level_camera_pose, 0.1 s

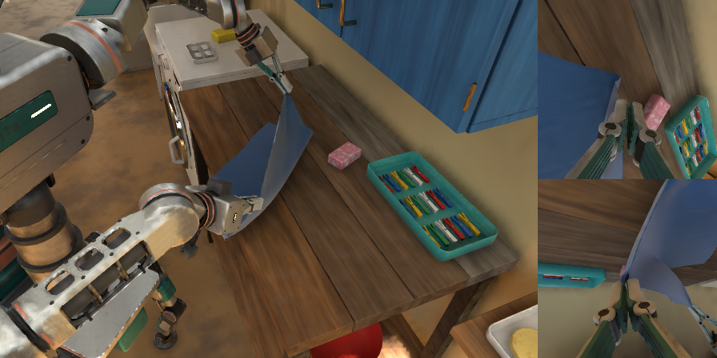R -31 616 592, 47 59 66, -85 9 52, 1. L 50 617 1066, 56 82 -4, 78 -55 -29, 2. Camera 792, 0 68 73, 100 0 0
R492654398547559566415509552001 L512654516556582496578445471002

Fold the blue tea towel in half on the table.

R493643393548559565416510554000 L502643513554584496581446476000
